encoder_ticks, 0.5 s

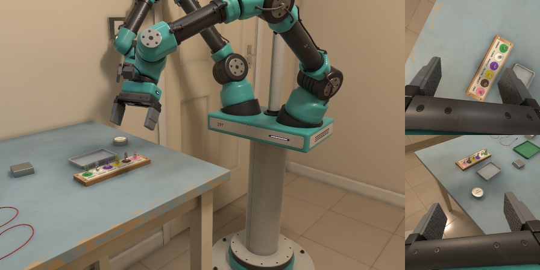R joints 24 16 120 83 43 22, 512 -306 193, 68 61 -40, 73 -63 26, 94. L joints -18 54 68 127 -45 62, 781 6 151, 53 14 -83, 26 -97 0, 94. Camera 1330 678 399, -74 -59 -32, -63 78 0
2320,2232,3419,2992,2536,2303,94,1845,2661,2822,3491,1539,2752,94

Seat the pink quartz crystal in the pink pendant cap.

done
